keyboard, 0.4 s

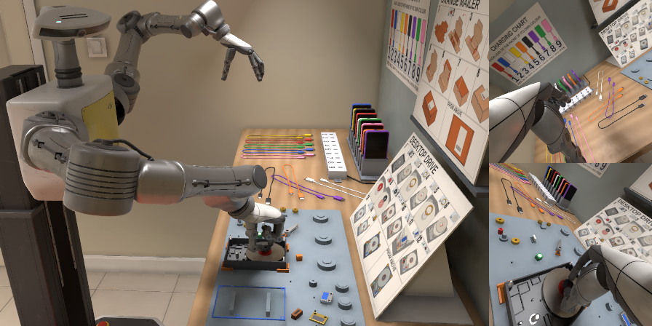R 36 619 963, 5 100 3, 87 -6 49, 7, tips 17 35 123, 19 67 124, 7 49 68, -11 46 60. L -18 327 1559, 0 100 0, -100 0 9, 104, tips 9 10 133, 25 -112 135, 6 -113 135, -11 -113 131. Base. Camera 662, -1 38 92, 100 2 0

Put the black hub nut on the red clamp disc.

R> a1 f4 x7
